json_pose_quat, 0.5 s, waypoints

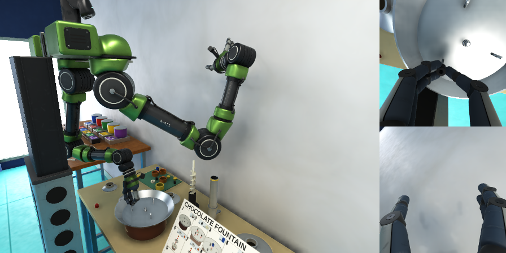R 566 -245 860, 62 73 29, 33 -58 75, 126, tips 0 -75 146, 12 74 147, -12 74 147. L 193 -46 152, -1 8 -100, 13 -99 -8, 6, tips 0 12 145, 12 -11 146, -12 -11 146. Base. Camera -207 -907 810, 65 71 -28, 74 -67 2
{"right": {"position": [0.566, -0.245, 0.860], "rotation": [0.013, 0.378, 0.458, 0.804], "gripper": 0.126, "thumb": [0.000, -0.075, 0.146], "index": [0.012, 0.074, 0.147], "middle": [-0.012, 0.074, 0.147]}, "left": {"position": [0.193, -0.046, 0.152], "rotation": [0.039, -0.997, -0.063, 0.001], "gripper": 0.006, "thumb": [0.000, 0.012, 0.145], "index": [0.012, -0.011, 0.146], "middle": [-0.012, -0.011, 0.146]}, "base": [0.000, 0.000, 0.000]}

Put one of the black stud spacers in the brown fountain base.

{"left": {"position": [0.194, -0.046, 0.115], "gripper": 0.000, "thumb": [0.000, 0.004, 0.142], "index": [0.012, -0.005, 0.144], "middle": [-0.012, -0.005, 0.144]}}
